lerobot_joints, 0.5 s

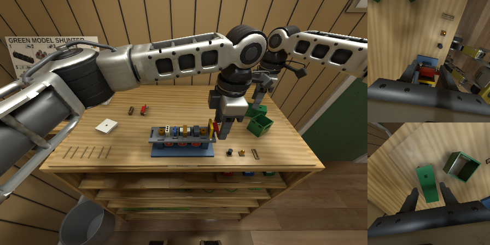R joints 96 40 -97 69 95 -89 -41, 553 -276 81, 0 -1 -100, -94 34 0, 54. L joints 91 -5 -83 80 90 -98 -5, 390 -105 108, -1 1 -100, -100 0 1, 55. Torso joints 399. Base. Head 0 45. Camera 121 0 394, 71 0 -71, 0 -100 0
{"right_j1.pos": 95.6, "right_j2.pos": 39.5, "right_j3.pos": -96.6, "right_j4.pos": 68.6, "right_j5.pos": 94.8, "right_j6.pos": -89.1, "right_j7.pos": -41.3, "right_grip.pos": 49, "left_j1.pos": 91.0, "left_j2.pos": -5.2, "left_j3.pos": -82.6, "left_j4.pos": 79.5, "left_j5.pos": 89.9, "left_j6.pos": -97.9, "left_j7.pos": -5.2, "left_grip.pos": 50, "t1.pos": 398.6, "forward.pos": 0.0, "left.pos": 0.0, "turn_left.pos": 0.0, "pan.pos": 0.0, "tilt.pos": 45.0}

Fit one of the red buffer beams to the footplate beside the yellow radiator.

{"right_j1.pos": 95.6, "right_j2.pos": 39.5, "right_j3.pos": -96.5, "right_j4.pos": 68.6, "right_j5.pos": 94.8, "right_j6.pos": -89.1, "right_j7.pos": -41.3, "right_grip.pos": 49, "left_j1.pos": 88.0, "left_j2.pos": -4.6, "left_j3.pos": -84.7, "left_j4.pos": 80.5, "left_j5.pos": 87.4, "left_j6.pos": -95.6, "left_j7.pos": -5.1, "left_grip.pos": 46, "t1.pos": 398.6, "forward.pos": 0.0, "left.pos": 0.0, "turn_left.pos": 0.0, "pan.pos": 0.0, "tilt.pos": 45.0}
